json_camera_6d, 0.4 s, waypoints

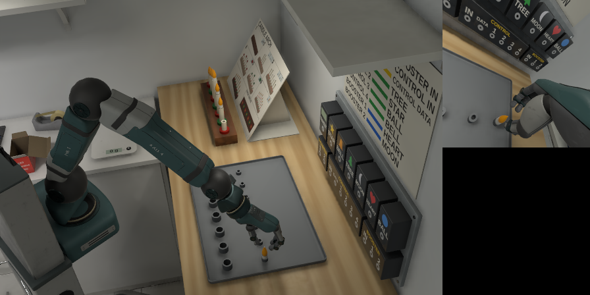R 115 252 1329, 7 77 64, 95 13 -27, 26, tips 15 27 124, 24 67 125, 6 67 125. Base. Camera 1131, -7 -77 -64
{"arm": {"position": [0.115, 0.252, 1.329], "rotation": [0.288, -0.630, 0.721, 0.955, 0.130, -0.267], "gripper": 0.026, "thumb": [0.015, 0.027, 0.124], "index": [0.024, 0.067, 0.125], "middle": [0.006, 0.067, 0.125]}, "base": [0.000, 0.000, 0.000]}

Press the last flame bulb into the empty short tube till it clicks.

{"arm": {"position": [0.119, 0.287, 1.357], "rotation": [0.287, -0.630, 0.721, 0.955, 0.130, -0.267], "gripper": 0.017, "thumb": [0.015, 0.031, 0.124], "index": [0.024, 0.061, 0.125], "middle": [0.006, 0.063, 0.125]}, "base": [0.000, 0.000, 0.000]}
